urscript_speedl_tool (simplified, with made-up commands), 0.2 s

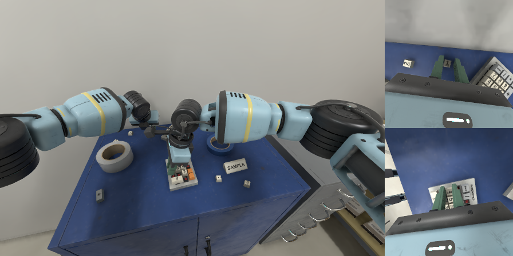R -72 395 288, -29 96 -7, -26 -1 97, 16. L -200 411 537, -4 86 52, 100 1 7, 25. Base. Camera 437, 0 62 79, 100 0 0

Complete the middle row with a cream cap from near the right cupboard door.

right: speedl(in_tool([-0.003, -0.001, 0.006, 0.00, 0.00, 0.00]), a=5)
right: rq_move(228)
left: speedl(in_tool([-0.008, -0.001, 0.009, 0.00, 0.00, 0.00]), a=5)
left: rq_move(196)
set_base([0.000, 0.000, 0.00])
